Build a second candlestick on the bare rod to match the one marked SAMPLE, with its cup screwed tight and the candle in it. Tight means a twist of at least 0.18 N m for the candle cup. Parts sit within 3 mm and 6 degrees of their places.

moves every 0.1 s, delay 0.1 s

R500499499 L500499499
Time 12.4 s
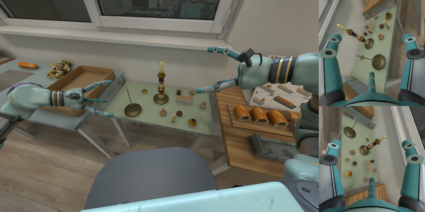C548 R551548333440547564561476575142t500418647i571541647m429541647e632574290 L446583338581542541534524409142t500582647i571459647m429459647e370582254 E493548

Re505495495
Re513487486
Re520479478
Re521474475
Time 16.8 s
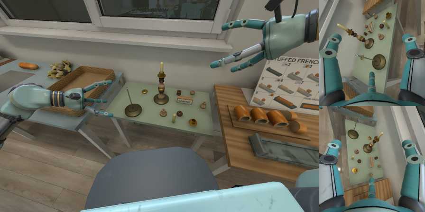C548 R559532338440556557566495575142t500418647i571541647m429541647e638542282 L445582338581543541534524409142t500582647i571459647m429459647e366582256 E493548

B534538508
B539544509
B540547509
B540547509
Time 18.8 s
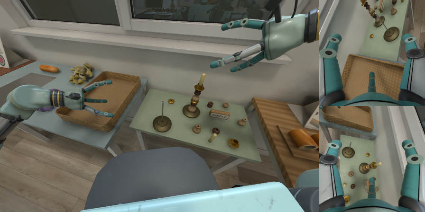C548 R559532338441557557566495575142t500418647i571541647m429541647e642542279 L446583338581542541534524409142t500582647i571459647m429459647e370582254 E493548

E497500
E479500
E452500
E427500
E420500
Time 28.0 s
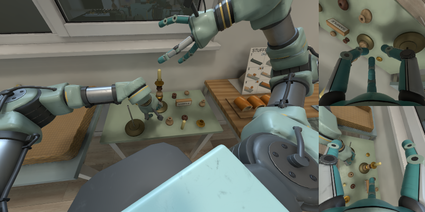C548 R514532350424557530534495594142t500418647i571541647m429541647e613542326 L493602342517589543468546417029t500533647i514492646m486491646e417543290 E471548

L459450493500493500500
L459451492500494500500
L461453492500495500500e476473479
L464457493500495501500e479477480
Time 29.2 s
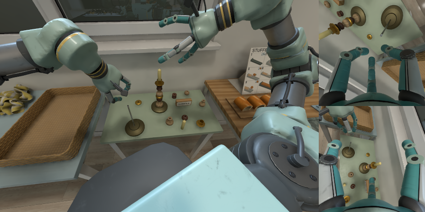C548 R515532350424557530534495594142t500418647i571541647m429541647e613542326 L465570338510589545482546413029t500533647i514492646m486491646e399524275 E471548

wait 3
L506504499500502500500i514492500m486492500
L513511500500505500500
L524521503500507500500
L533530505500508500500m494497500
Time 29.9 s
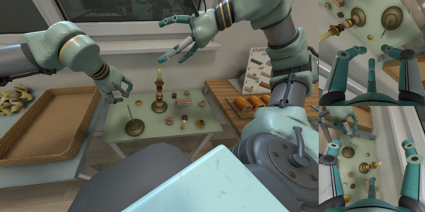C548 R515532350424557530534495594142t500418647i571541647m429541647e613542326 L468573338511589545478546414045t500533647i525486646m475485646e401526277 E471548

L540536505500509500500
L543540505500509500500
L543540504500509500500
L543541504501509500500e530535522
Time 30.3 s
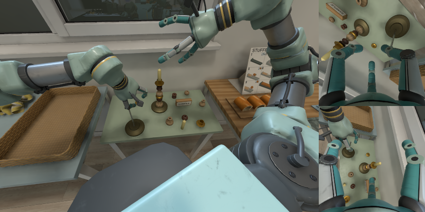C548 R515532350424557530534495594142t500418647i571541647m429541647e613542326 L482587340516589543469545416050t500533647i528484646m472483646e411535286 E471548

L542541503501510499500e529536519
L542542503501510499500e530537517
L542542503501510499500
L542542503501509500500
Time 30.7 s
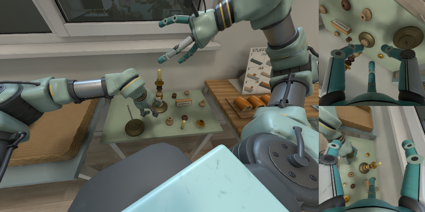C548 R514532350424557530534495594142t500418647i571541647m429541647e613542326 L498603342521589541459546421050t500533647i528484646m472483646e422548293 E471548

L541542503501508500500
L538540503501507499500e534524509
L531536503501507499500e530519507
L523530503501506499500
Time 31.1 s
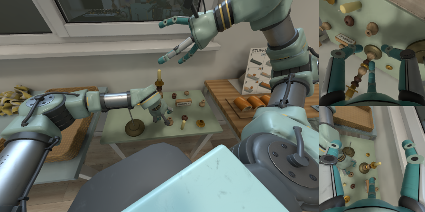C548 R514533350424557530534495594142t500418647i571541647m429541647e613542326 L513618344526588539452547426050t500533647i528484646m472483646e434557296 E471548

L515522503501505500500
L508515502501503499500
L503508500
hold
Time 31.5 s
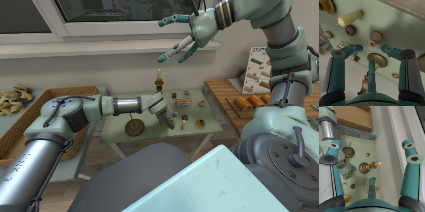C548 R514532350424557530534495594142t500418647i571541647m429541647e613542326 L519626345528588538448547429050t500533647i528484646m472483646e438561296 E471548

hold
hold
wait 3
L500504497
L501510496
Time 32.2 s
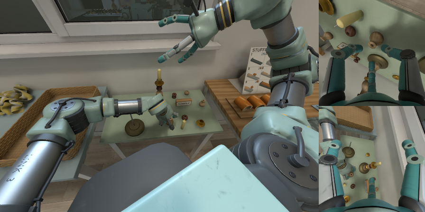C548 R514532350424557530534495594142t500418647i571541647m429541647e613542326 L519627345529588538448548429050t500533647i528484646m472483646e438561296 E471548

L502519497
L503524500
L503525502
L503521502
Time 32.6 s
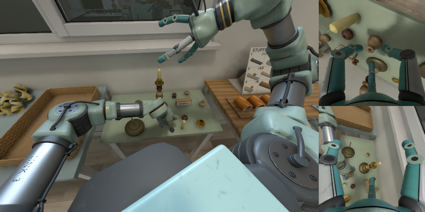C548 R514532350424557530534495594142t500418647i571541647m429541647e613542326 L519634345529588538448548429050t500533647i528484646m472483646e440567296 E471548

L502516501
L501510501
L501505500
hold
